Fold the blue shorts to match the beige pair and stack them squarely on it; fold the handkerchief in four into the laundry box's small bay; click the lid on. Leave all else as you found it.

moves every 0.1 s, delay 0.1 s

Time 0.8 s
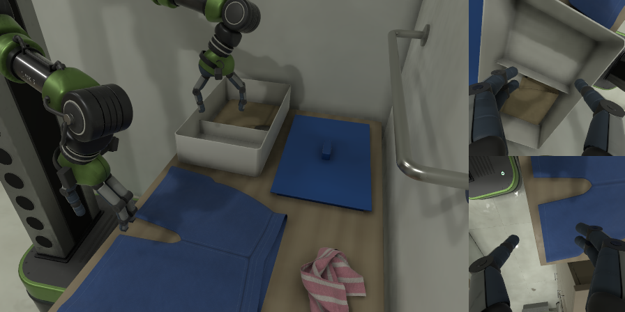C535 R443616367508600498594492466083t500449646i512549647m488549647e387536410 L494609460510599494401509491084t500551646i512450647m488450647e433529505

R506501523500511495500t500511500i500489500m500489500 L504499500494481494500t500489500i500511500m500511500
R506501523500512494500t500511500i500488500m500488500 L503499500494480494500t500489500i500511500m500511500
R506501524500512494500t500512500i500488500m500488500 L503499501494480493500t500489500i500512500m500512500
R506501525500512494500t500512500i500488500m500488500 L503499501494479493500t500488500i500512500m500512500
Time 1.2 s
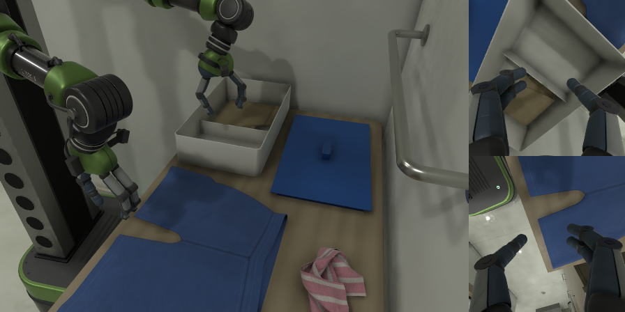C535 R445617375514599497587486453056t500463646i512536647m488536647e383537413 L495608459519598492407515467058t500538646i512463647m488463647e427532510

R507501525500512494500t500502500i500499500m500499500 L503499500494479493500t500495500i500503500m500503500
R507502525500513495500t500512497i500491498m500491498 L503499500493478494500t500489497i500508498m500508498
R508502525500513497500t500505500i500495500m500495500 L504499500493478495500t500495500i500505500m500505500
R507502525502514500500t500512497i500490498m500490498 L505499500492477497500t500489497i500509498m500509498
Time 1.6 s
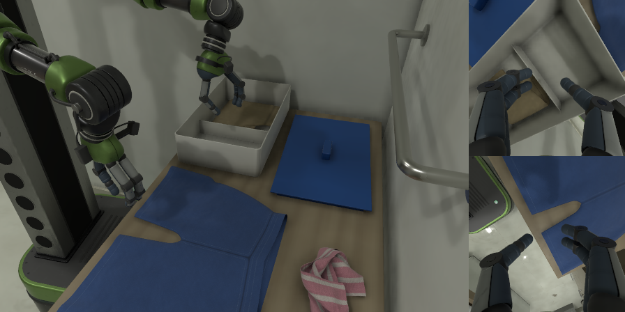C535 R448618383518598494578482440036t500474645i512527646m488527646e378537416 L497608459529595491420518443038t500527645i512472646m488472646e420534514

R508502525503514502500t500522492i500482495m500482495 L505499500491478499500t500478492i500518495m500518495
R508503525503514504500t500498501i500500501m500500501 L504500501491478500500t500496499i500504499m500504499
R508503525503513504500i500505502m500505502 L504499501491478500500t500508503i500496502m500496502
R508502525503513504500 L504499501491478500500
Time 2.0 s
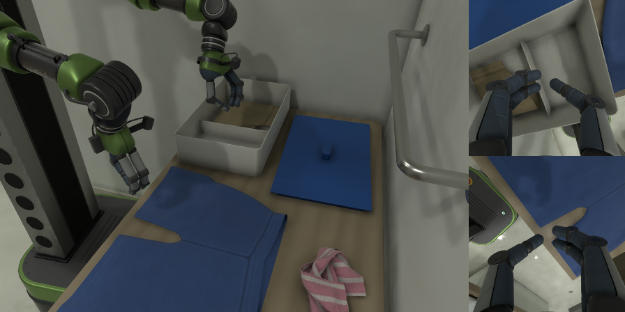C535 R451619392514599494568486428025t500479644i512521646m488521646e379537416 L499608459532594489439512422022t500519643i512480645m488480645e416535516

R508503524503513503500 L504499501491479500500
R507503523503513503500i500502500m500502500 L504498501491479500500
R507503523503513503500 L504499501491480500500
R507503522503513503500 L503499501491480500500i500499500m500499500
